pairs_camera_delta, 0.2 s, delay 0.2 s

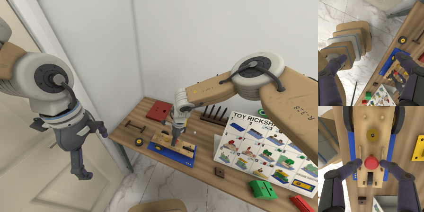R 93 196 605, 0 75 66, 40 -60 69, 35, tips 0 -26 146, 0 25 146. L -179 134 309, 0 75 66, -4 -66 75, 100, tips 0 59 146, 0 -58 146. Base. Head -7 41. Camera 1398, 0 -75 -66

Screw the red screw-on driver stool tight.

R: position x=+0 y=+0 z=+0 rotation rx=+0.0 ry=+0.1 rz=+0.1 grip=-11 thumb thumb_x=+0 thumb_y=+9 thumb_z=+0 index index_x=+0 index_y=-3 index_z=+1 | L: position x=+0 y=+0 z=+0 rotation rx=+0.0 ry=-0.1 rz=+0.1 grip=-1 thumb thumb_x=+0 thumb_y=+0 thumb_z=+0 index index_x=+0 index_y=+0 index_z=+0 | base forward=+0 left=+0 turn_left=+0.0
